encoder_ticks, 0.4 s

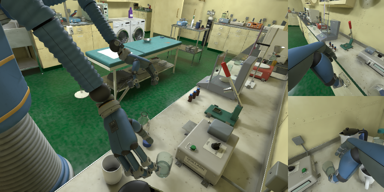R joints 115 -9 4 86 83 43 20, 880 -326 1013, 67 0 -74, 0 -100 0, 101, tips 27 12 198, 37 139 200, 7 138 200, -22 140 194. L joints 113 24 28 87 10 15 1, 898 184 1045, 25 -59 -77, -92 -39 0, 104, tips 26 -9 198, 37 -139 200, 7 -140 200, -22 -141 194. Torso joints 399. Camera 801 -706 1541, 8 83 -56, 100 -5 6
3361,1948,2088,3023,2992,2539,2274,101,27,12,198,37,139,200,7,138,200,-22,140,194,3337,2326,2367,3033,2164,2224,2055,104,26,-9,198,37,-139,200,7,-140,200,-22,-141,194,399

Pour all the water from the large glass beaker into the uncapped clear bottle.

3294,1956,2088,2927,3010,2544,2230,84,26,20,198,37,129,200,7,129,200,-22,131,194,3337,2326,2367,3033,2164,2223,2055,104,27,-9,198,37,-139,200,7,-140,200,-22,-141,194,399
